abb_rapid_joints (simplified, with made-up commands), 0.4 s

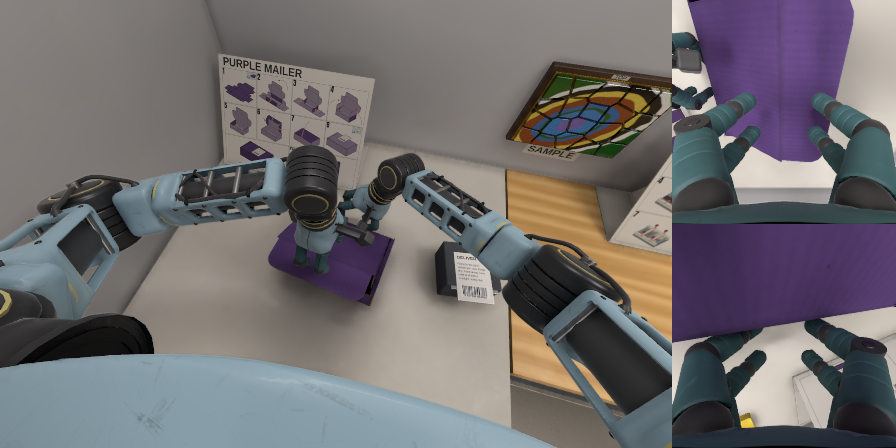R joints 53 3 -72 54 64 -62 -37, 522 64 881, 6 37 -93, 15 92 38, 36, tips 18 -26 131, 19 26 131, -19 26 131, -19 -26 131. L joints 48 39 -67 126 56 -101 67, 357 99 1008, 7 -1 -100, -98 17 -7, 49, tips 19 33 131, 19 -33 131, -19 -33 131, -19 33 131. Torso joints 830. Base. Head 13 59. Camera 120 17 1515, 50 12 -86, 23 -97 0
T_ROB_R: MoveAbsJ [52.5,3.2,-71.5,54.2,64.1,-61.5,-37.0], v10, fine, tool0;
T_ROB_R: g_MoveTo 36.5;
T_ROB_R: Set_thumb [18.3,-26.3,131.0];
T_ROB_R: Set_index [18.6,26.4,130.9];
T_ROB_R: Set_middle [-18.6,25.8,131.1];
T_ROB_R: Set_ring [-18.6,-26.3,131.0];
T_ROB_L: MoveAbsJ [48.1,38.8,-67.3,126.3,56.3,-101.5,66.6], v10, fine, tool0;
T_ROB_L: g_MoveTo 49.3;
T_ROB_L: Set_thumb [18.8,32.5,131.3];
T_ROB_L: Set_index [18.6,-32.9,131.0];
T_ROB_L: Set_middle [-18.6,-32.5,131.1];
T_ROB_L: Set_ring [-18.6,33.0,131.5];
Set_torso [830.3];
Set_base [0.0,0.0,0.0];
Set_head [13.5,58.8];

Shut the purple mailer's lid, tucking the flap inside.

T_ROB_R: MoveAbsJ [52.5,3.2,-71.5,54.3,64.1,-61.5,-36.9], v10, fine, tool0;
T_ROB_R: g_MoveTo 36.8;
T_ROB_R: Set_thumb [18.2,-26.4,131.0];
T_ROB_R: Set_index [18.6,26.8,131.0];
T_ROB_R: Set_middle [-18.6,25.8,131.0];
T_ROB_R: Set_ring [-18.6,-26.4,131.0];
T_ROB_L: MoveAbsJ [44.4,41.5,-68.0,132.8,58.5,-103.9,71.0], v100, fine, tool0;
T_ROB_L: g_MoveTo 49.6;
T_ROB_L: Set_thumb [18.8,32.7,131.3];
T_ROB_L: Set_index [18.6,-33.4,131.0];
T_ROB_L: Set_middle [-18.6,-32.6,131.1];
T_ROB_L: Set_ring [-18.6,33.4,131.5];
Set_base [0.0,-0.1,0.0];
